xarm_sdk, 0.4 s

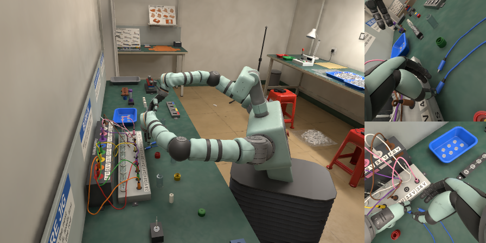R 696 8 176, -12 73 -67, 69 -42 -59, 31, tips 12 18 105, 20 61 105, 5 61 105. L 686 91 50, 1 1 -100, -57 82 0, 21, tips 13 -23 104, 20 -56 106, 5 -56 105. Base. Camera 207 1131 747, 24 -86 -45, -95 -30 5
right.set_servo_cartesian([695.6, 8.1, 176.4, -138.8, -27.1, 36.8])
right.set_gripper_position(323)
right.move_thumb(12.2, 17.6, 104.5)
right.move_index(20.2, 60.7, 105.3)
right.move_middle(5.5, 60.9, 104.9)
left.set_servo_cartesian([686.4, 91.4, 50.5, -180.0, 0.5, -145.4])
left.set_gripper_position(221)
left.move_thumb(12.6, -22.6, 104.3)
left.move_index(19.7, -56.1, 105.7)
left.move_middle(5.3, -56.1, 105.3)
base.move(0.0, 0.0, 0.0)

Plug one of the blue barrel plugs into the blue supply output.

right.set_servo_cartesian([695.4, 7.9, 176.5, -138.8, -27.1, 36.9])
right.set_gripper_position(318)
right.move_thumb(12.3, 17.6, 104.6)
right.move_index(20.5, 60.2, 105.5)
right.move_middle(5.5, 61.0, 104.9)
left.set_servo_cartesian([685.0, 91.2, 16.8, -180.0, 0.4, -146.8])
left.move_thumb(12.7, -22.5, 104.3)
left.move_index(19.7, -56.9, 105.7)
base.move(0.0, -0.1, 0.0)
